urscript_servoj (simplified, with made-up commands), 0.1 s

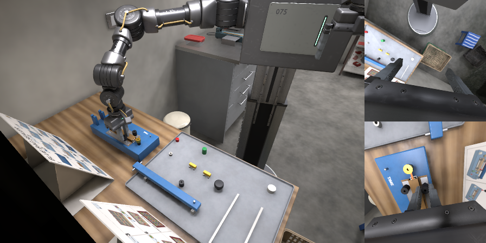R joints 88 68 -119 79 -59 5 -149, 442 -601 100, 0 1 -100, 95 -31 0, 19. L joints 137 20 -88 139 -64 41 -140, 296 112 466, 0 0 -100, 0 100 0, 110. Torso joints 888. Camera 991 -151 714, -73 -24 -64, -30 95 -2
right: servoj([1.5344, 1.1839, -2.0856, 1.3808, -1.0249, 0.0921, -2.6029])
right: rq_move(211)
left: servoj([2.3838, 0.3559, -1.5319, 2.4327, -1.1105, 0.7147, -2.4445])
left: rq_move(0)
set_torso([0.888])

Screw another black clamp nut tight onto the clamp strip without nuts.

right: servoj([1.5273, 1.1793, -2.0856, 1.3764, -1.0190, 0.0927, -2.6014])
right: rq_move(254)
left: servoj([2.3837, 0.3559, -1.5325, 2.4317, -1.1111, 0.7144, -2.4458])
